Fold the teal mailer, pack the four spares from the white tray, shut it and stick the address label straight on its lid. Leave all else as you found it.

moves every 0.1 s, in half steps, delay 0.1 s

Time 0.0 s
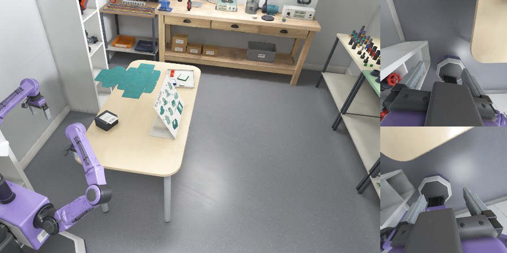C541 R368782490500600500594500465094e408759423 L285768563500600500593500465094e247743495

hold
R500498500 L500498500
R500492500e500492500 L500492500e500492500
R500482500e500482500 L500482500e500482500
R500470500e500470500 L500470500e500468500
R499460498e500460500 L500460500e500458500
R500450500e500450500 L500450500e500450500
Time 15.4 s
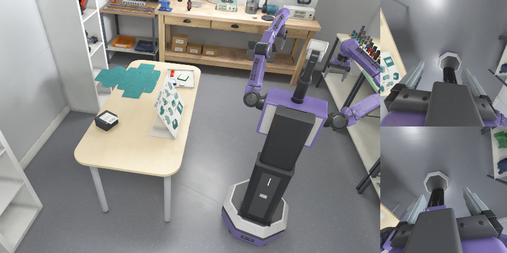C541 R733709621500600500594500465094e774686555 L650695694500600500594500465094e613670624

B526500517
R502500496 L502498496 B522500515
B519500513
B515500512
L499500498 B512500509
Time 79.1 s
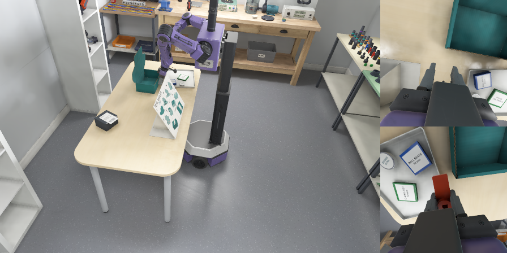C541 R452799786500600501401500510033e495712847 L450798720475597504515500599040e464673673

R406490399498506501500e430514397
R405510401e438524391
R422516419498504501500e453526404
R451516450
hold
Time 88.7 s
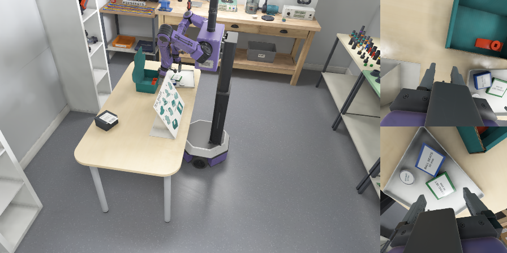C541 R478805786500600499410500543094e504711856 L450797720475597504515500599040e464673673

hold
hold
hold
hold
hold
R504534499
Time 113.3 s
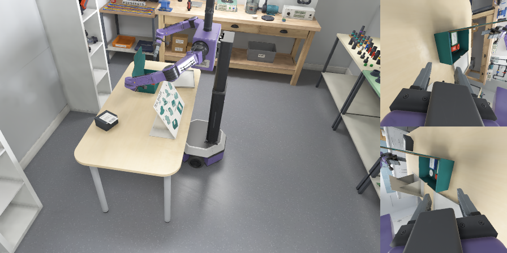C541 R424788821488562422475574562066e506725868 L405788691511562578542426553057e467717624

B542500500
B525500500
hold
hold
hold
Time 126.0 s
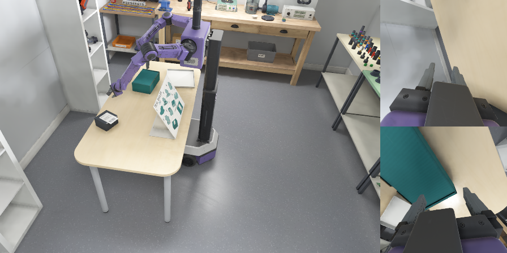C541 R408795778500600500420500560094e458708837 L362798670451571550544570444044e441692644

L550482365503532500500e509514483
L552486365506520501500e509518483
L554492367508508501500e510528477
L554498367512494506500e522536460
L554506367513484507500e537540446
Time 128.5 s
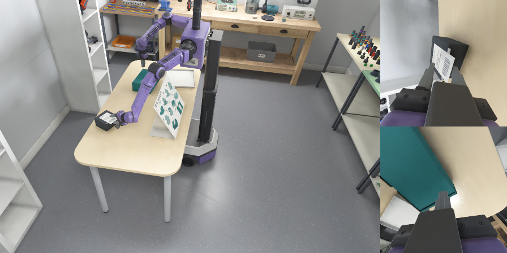C541 R407795778500600500420500560000e457709837 L377806609426550545543587474044e453717628

hold
L500500500500500500460
L500500500500500500460
L500500500500500500463
hold
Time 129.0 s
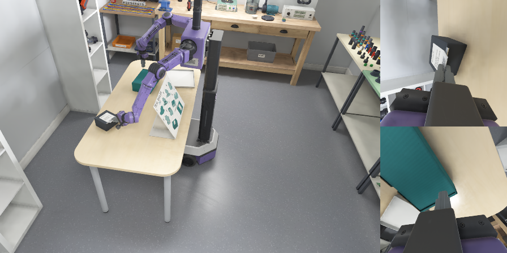C541 R408795777500600500420500560000e457709837 L378806608426550545542587474001e454717627

R497502502500500500500
hold
L495506504
L495496504
L495480504
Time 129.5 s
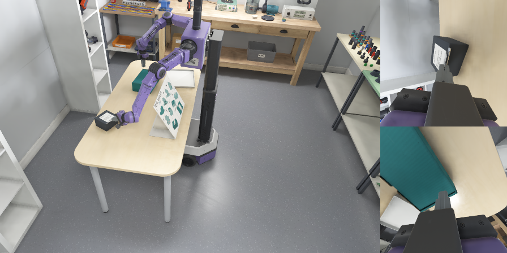C541 R408795778500600500420500560000e458709837 L377805608426550545542587474000e454717627

L494452505
L495422509
L501408530500498500500e517396492
L504404558500496500500e512378506
L506416589500494500500
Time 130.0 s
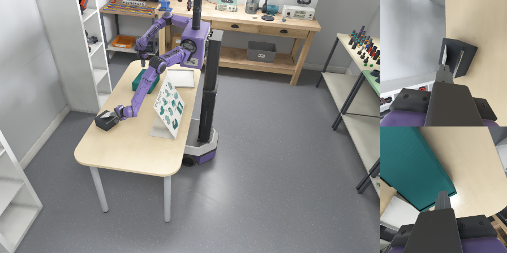C541 R408795778500600500420500560000e458709837 L376792612426550544543587474000e456700626

L508434611500492500500
L510452627500492500500
L510466637500492500500
L509474642502494499500e517444515
L509480642502494499500
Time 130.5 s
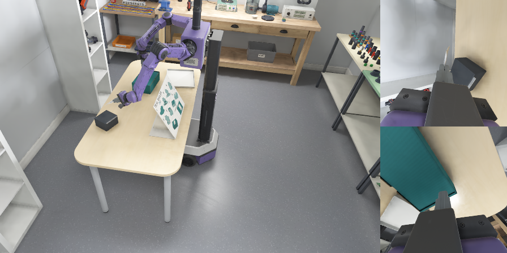C541 R408795778500600500420500560000e458709837 L378782637423550540544587477000e459681630

L509484642502494499500
L509488642500494500500
L509490642500494500500
L511492644500492500500
L512494643502492499500
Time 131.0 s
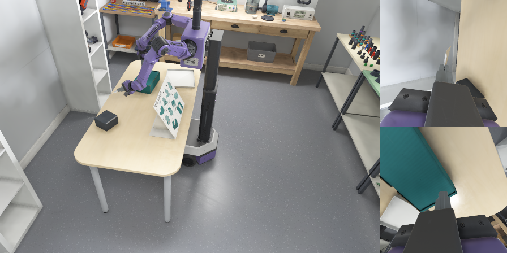C541 R408795778500600500420500560000e458708837 L379779666421550536545587479000e458676634

L515500643500492500500
L518506640500492500500
L524514638499492498500e430502590
L534522635499492498500
L545526630500492500500
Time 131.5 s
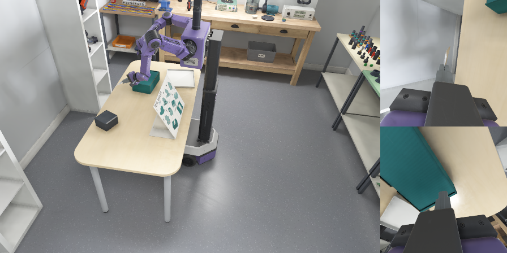C541 R408795778500600500420500560000e458708837 L383780694419550531547587482000e445675651

L558526627500492500500e441524600
L566520624500492500500e449528601
L572514622502492499500e457526602
L578510619502494499500e464526607
L581506617500494500500e472528611
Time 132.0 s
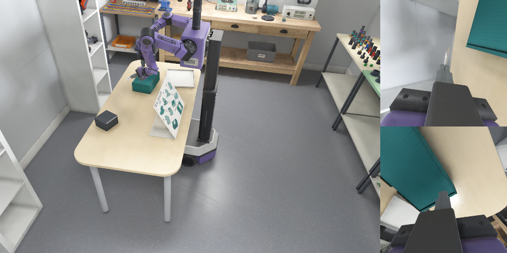C541 R408795778500600500420500560000e458708837 L396784719418550526548587485000e434679672

L585504616500494500500e480528614
L584500614500492500500e489530620
L584500614500492500500e495532618
L584498614500492500500e505534620
L583500610500492500500e512536613
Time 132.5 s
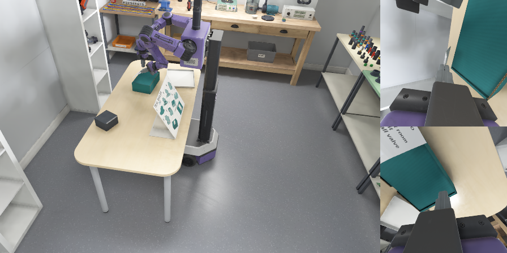C541 R408795778500600500420500560000e458708837 L413784743416550522548587487000e432686696

L564500582
L537500547
hold
hold
hold
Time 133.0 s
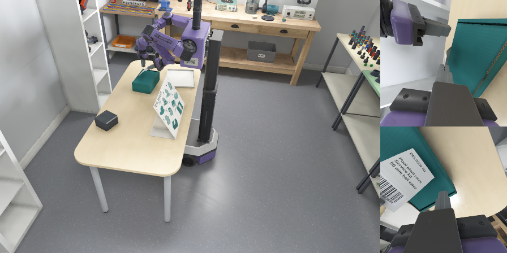C541 R408795778500600500420500560000e458709837 L421784753416550520549587488000e434689706

hold
L503518500500498500500
L507534499498496501500
L515546496
L519546495
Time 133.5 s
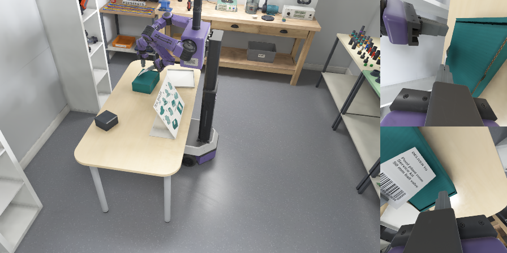C541 R408795778500600500420500560000e458709837 L422788753415550518549587489000e434692710

L524544494
R499502493 L524544494e502540526
R499514463500504500500 L521546494e502544522
R496526427500506500500 L516546495
R494536398500510500500 L510544497
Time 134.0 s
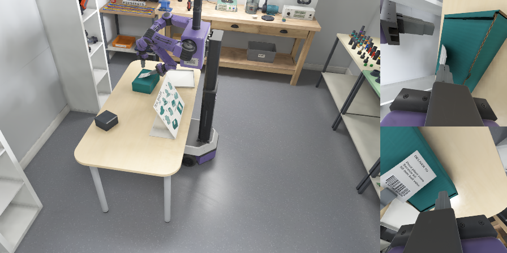C541 R407797773500600500421500561000e456710834 L426798752415550518548587489000e435701715

R492540392500510500500 L508540497
R496542410 L503528498
R498540438e487530441
R500536467e495530468
R500530487e499524486
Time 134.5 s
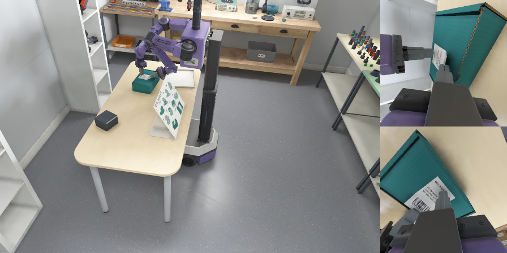C541 R406805757501600500424500564000e451715818 L427803752415550518548587489000e435705718

Re499512493
hold
hold
hold
hold
L504496499499500498512
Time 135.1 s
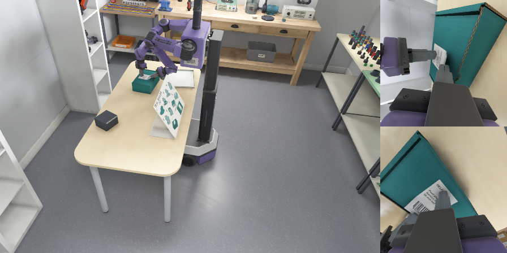C541 R406806757500600500423500564000e451716818 L427803752415550518548587489000e435705718

R500506500 L510492500
R502496499 L524482494
R509484498 L530476487
R537484492e502484516 L515474451499500496500e490468475
R563492486e502484519 L489474415499500488500e475456428
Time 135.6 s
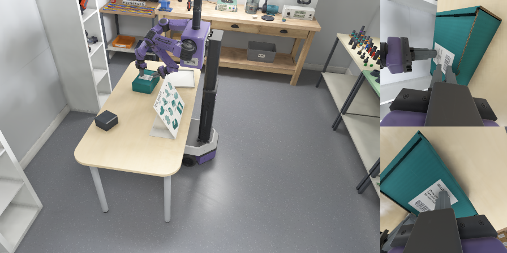C541 R408805756500600500423500564000e451714819 L431800749416551518549586488012e436702718

R560512486e503496513 L454474392498500484500e463438381
R538524490e500506503 L427474387496500482500e467426353
R514522495e500510497 L409474396496500482500e481420340
L401472405498500481500e501420335
L399466409498500481500e522418336
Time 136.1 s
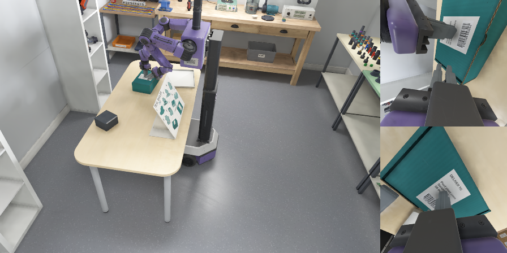C541 R415807754500600500424500564000e452714820 L417794728422560517559580486012e430688691

R503506500 L402458409498500481500e541418344
R504494499 L410444408495500481500e561414356
R512484499 L425436414496502482500e575414378
R539484492 L452448441497502487500e561436419
R563492486 L478468469
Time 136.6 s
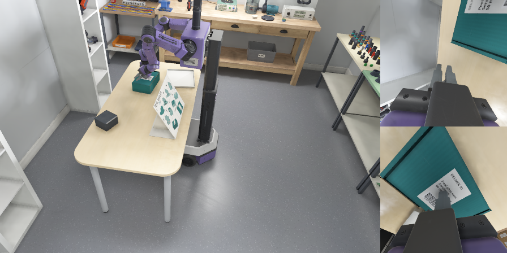C541 R417805754500600500423500564000e452713821 L399784711430570516568572484012e441671663

R561512488 L495488491500500497500
R538524493
R513524497
R503514498
R502508499
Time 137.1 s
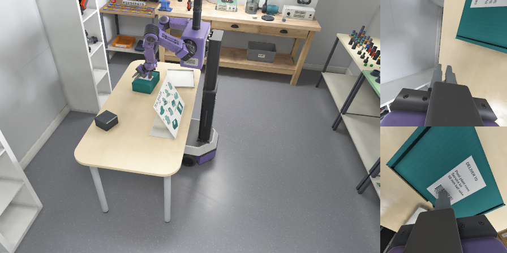C541 R425807752500600500423500564000e452712821 L399783710431571516569571484012e443670661

R502504499
R502490499e501498504
R502474499e502490509
R502472499
hold
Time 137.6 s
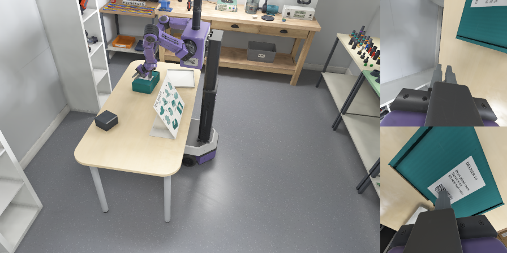C541 R425805752500600500423500564000e452711821 L399783709431571516569571484012e443670661

hold
hold
hold
R501466524500500500540 L500500500500500500540
R504434550500500500540 L500500500500500500540
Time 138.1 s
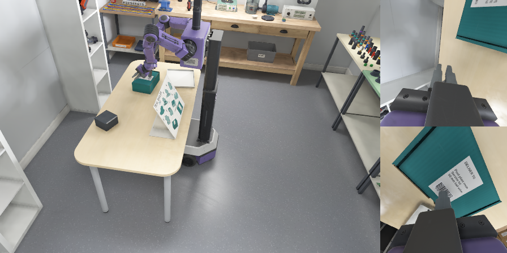C541 R425803753500600500423500564005e452710822 L399783709431571516569571484026e443670661

R506424586500500500540e531448585 L501498502500500500534
R512440613500500500524e544456602
R512456630e556468611
R512464635e566472611
R513466637e576484611
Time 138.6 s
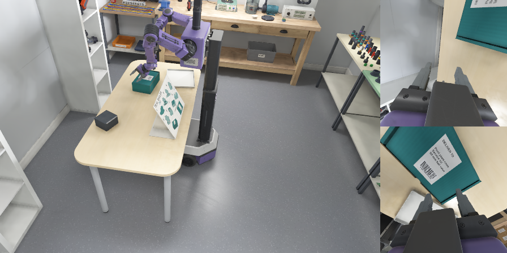C541 R427790774500600499423500564060e461700842 L399783710431571516569571484060e443670661

R513468637 L499500498
R513468637
R512470630
R510478594
R506488553e536504530
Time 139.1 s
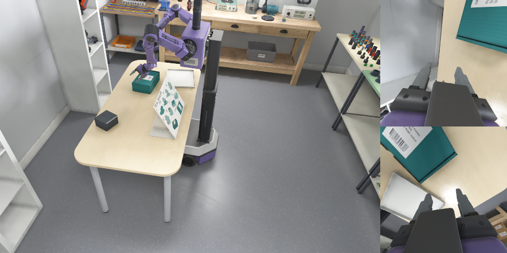C541 R429784800500600499423500564060e478698861 L399783710431571516569571484060e443670661

Re514504512
hold
hold
hold
hold
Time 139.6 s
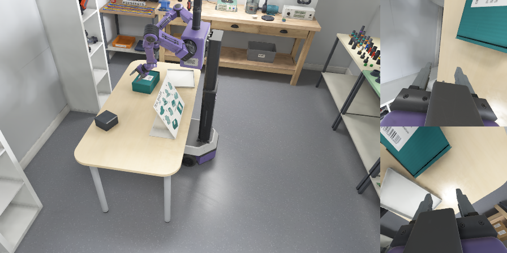C541 R429784802500600500423500564060e480698862 L399783709431571516569571484060e443670661

hold
hold
hold
hold
hold
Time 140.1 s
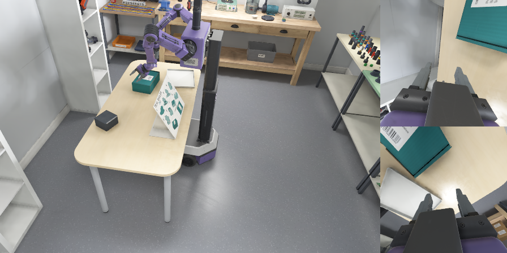C541 R429784802500600500423500564060e480698862 L399783709431571516569571484060e443670661

hold
hold
hold
hold
hold
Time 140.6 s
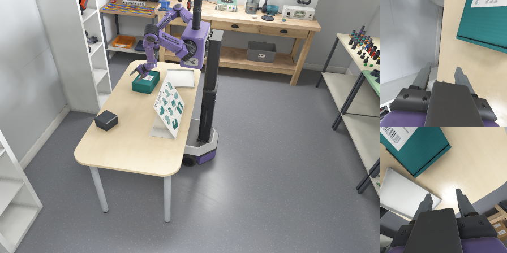C541 R429784802500600500423500564060e480698862 L399783710431571516569571484060e443670661

done
